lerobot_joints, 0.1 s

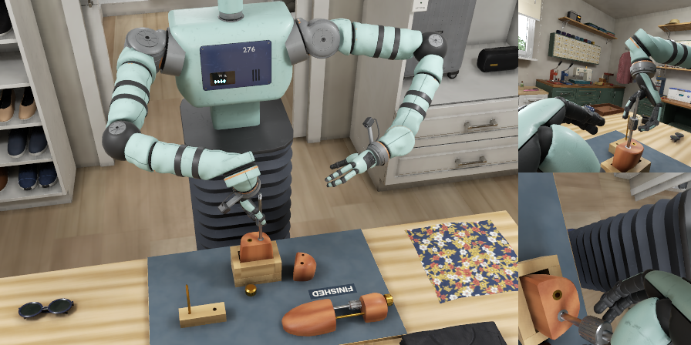R joints 71 30 -67 83 134 -105 -107, 423 -4 200, 24 45 -86, -91 -22 -36, 33, tips 13 16 104, 20 63 105, 5 62 105. L joints 23 86 -57 118 1 34 100, 328 202 232, -21 -85 -48, -89 37 -28, 81, tips 13 10 103, 18 -89 104, 3 -89 105. Torso joints 437. Base. Camera 1423 -167 1153, -77 13 -62, 17 98 -1
{"right_j1.pos": 70.8, "right_j2.pos": 29.7, "right_j3.pos": -66.6, "right_j4.pos": 83.3, "right_j5.pos": 133.7, "right_j6.pos": -105.0, "right_j7.pos": -107.3, "right_grip.pos": 41, "right_thumb_x.pos": 12.7, "right_thumb_y.pos": 16.2, "right_thumb_z.pos": 104.0, "right_index_x.pos": 19.9, "right_index_y.pos": 62.5, "right_index_z.pos": 105.3, "right_middle_x.pos": 5.0, "right_middle_y.pos": 61.9, "right_middle_z.pos": 105.0, "left_j1.pos": 22.8, "left_j2.pos": 86.4, "left_j3.pos": -57.2, "left_j4.pos": 118.1, "left_j5.pos": 1.0, "left_j6.pos": 33.8, "left_j7.pos": 99.8, "left_grip.pos": 100, "left_thumb_x.pos": 12.7, "left_thumb_y.pos": 10.3, "left_thumb_z.pos": 103.3, "left_index_x.pos": 17.8, "left_index_y.pos": -89.0, "left_index_z.pos": 104.3, "left_middle_x.pos": 3.4, "left_middle_y.pos": -89.5, "left_middle_z.pos": 105.3, "t1.pos": 436.9, "forward.pos": 0.0, "left.pos": 0.0, "turn_left.pos": 0.0}

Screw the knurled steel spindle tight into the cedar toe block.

{"right_j1.pos": 70.8, "right_j2.pos": 29.6, "right_j3.pos": -66.6, "right_j4.pos": 83.2, "right_j5.pos": 133.6, "right_j6.pos": -104.9, "right_j7.pos": -107.2, "right_grip.pos": 27, "right_thumb_x.pos": 12.7, "right_thumb_y.pos": 24.2, "right_thumb_z.pos": 104.1, "right_index_x.pos": 19.9, "right_index_y.pos": 54.5, "right_index_z.pos": 105.3, "right_middle_x.pos": 5.0, "right_middle_y.pos": 53.8, "right_middle_z.pos": 105.0, "left_j1.pos": 22.8, "left_j2.pos": 86.4, "left_j3.pos": -57.2, "left_j4.pos": 118.0, "left_j5.pos": 1.0, "left_j6.pos": 33.9, "left_j7.pos": 99.8, "left_grip.pos": 100, "left_thumb_x.pos": 12.7, "left_thumb_y.pos": 10.2, "left_thumb_z.pos": 103.3, "left_index_x.pos": 17.8, "left_index_y.pos": -89.0, "left_index_z.pos": 104.3, "left_middle_x.pos": 3.4, "left_middle_y.pos": -89.4, "left_middle_z.pos": 105.3, "t1.pos": 436.9, "forward.pos": 0.1, "left.pos": 0.1, "turn_left.pos": 0.0}
